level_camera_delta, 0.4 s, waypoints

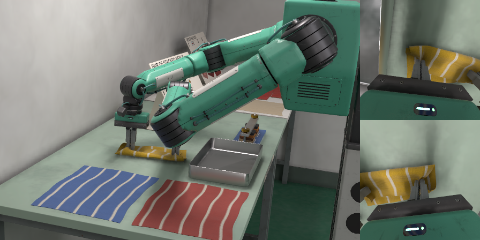R -134 590 1775, -1 100 -1, -99 -1 14, 4. L 21 590 1747, 0 100 0, -99 0 13, 2. Base. Camera 614, 2 26 96, 100 -6 0

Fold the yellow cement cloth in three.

R496508500500500500515 L504507499500500500516 B500500500
